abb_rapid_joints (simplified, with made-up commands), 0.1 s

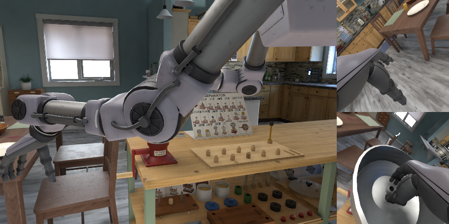R joints -3 46 109 10 -87 72, 438 -554 1069, 4 -1 -100, 50 -87 3, 36, tips 15 21 124, 23 72 126, 5 72 125, -11 40 66, -27 37 59. L joints 34 -19 55 157 54 -167, 641 -26 946, 0 0 -100, -100 0 0, 96, tips 15 12 123, 26 -105 124, 5 -106 125, -16 -106 122, -40 -102 103. Torso joints 611. Base. Camera 150 468 1241, 22 -96 -19, -97 -23 0
T_ROB_R: MoveAbsJ [-3.4,45.7,108.9,9.7,-86.7,72.1], v10, fine, tool0;
T_ROB_R: g_MoveTo 35.7;
T_ROB_R: Set_thumb [14.6,21.5,124.2];
T_ROB_R: Set_index [22.7,72.1,125.6];
T_ROB_R: Set_middle [5.0,72.2,125.0];
T_ROB_R: Set_ring [-11.3,40.4,66.1];
T_ROB_R: Set_little [-27.0,37.5,59.4];
T_ROB_L: MoveAbsJ [33.7,-18.6,54.9,156.7,53.7,-166.8], v10, fine, tool0;
T_ROB_L: g_MoveTo 96.0;
T_ROB_L: Set_thumb [15.0,12.0,123.1];
T_ROB_L: Set_index [25.9,-105.4,124.4];
T_ROB_L: Set_middle [5.0,-106.2,125.3];
T_ROB_L: Set_ring [-16.1,-106.3,121.7];
T_ROB_L: Set_little [-39.7,-102.0,103.2];
Set_torso [611.4];
Set_base [0.0,0.0,0.0];

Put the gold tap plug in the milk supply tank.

T_ROB_R: MoveAbsJ [-2.8,51.7,113.2,15.5,-90.9,74.8], v300, fine, tool0;
T_ROB_R: g_MoveTo 35.5;
T_ROB_R: Set_thumb [14.5,21.6,124.2];
T_ROB_R: Set_index [22.6,72.5,125.6];
T_ROB_R: Set_middle [5.0,72.1,125.0];
T_ROB_R: Set_ring [-11.5,40.3,65.5];
T_ROB_R: Set_little [-27.1,37.6,59.0];
